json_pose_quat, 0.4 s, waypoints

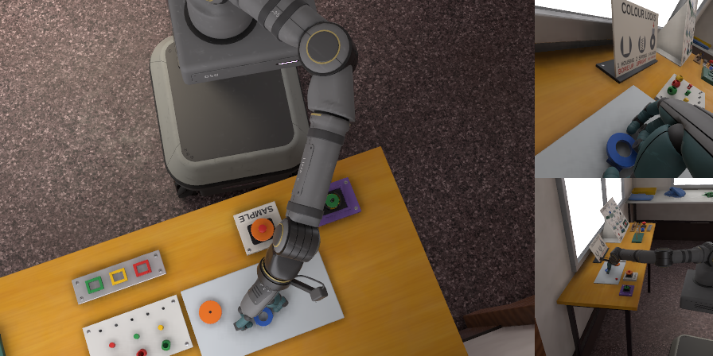R 664 -30 5, 32 12 -94, 33 -94 -1, 29, tips 13 11 91, 13 68 92, 5 37 62. Camera 716 -51 1269, -24 6 -97, 19 98 1
{"arm": {"position": [0.664, -0.030, 0.005], "rotation": [0.032, -0.971, -0.164, -0.171], "gripper": 0.029, "thumb": [0.013, 0.011, 0.091], "index": [0.013, 0.068, 0.092], "middle": [0.005, 0.037, 0.062]}}

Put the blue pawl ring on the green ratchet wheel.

{"arm": {"position": [0.664, -0.031, 0.004], "gripper": 0.020, "thumb": [0.013, 0.017, 0.091], "index": [0.014, 0.061, 0.092]}}
